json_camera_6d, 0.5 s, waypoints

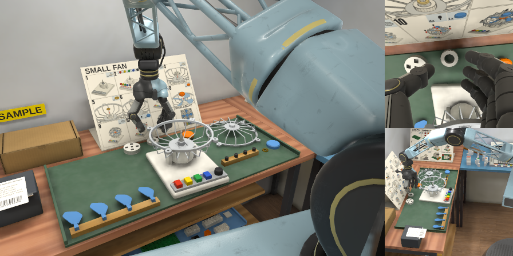R -144 -11 1058, -2 88 47, 93 -16 34, 51, tips 0 -38 176, 30 36 178, 0 36 178, -30 36 178. Camera 566, 1 -89 -46
{"arm": {"position": [-0.144, -0.011, 1.058], "rotation": [-0.374, -0.440, 0.817, 0.927, -0.159, 0.339], "gripper": 0.051, "thumb": [0.000, -0.038, 0.176], "index": [0.030, 0.036, 0.178], "middle": [0.000, 0.036, 0.178], "ring": [-0.030, 0.036, 0.178]}}

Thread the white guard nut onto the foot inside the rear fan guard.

{"arm": {"position": [-0.145, 0.032, 1.083], "rotation": [-0.374, -0.440, 0.816, 0.927, -0.159, 0.339], "gripper": 0.051, "thumb": [0.000, -0.038, 0.176], "index": [0.030, 0.036, 0.178], "middle": [0.000, 0.036, 0.178], "ring": [-0.030, 0.036, 0.178]}}
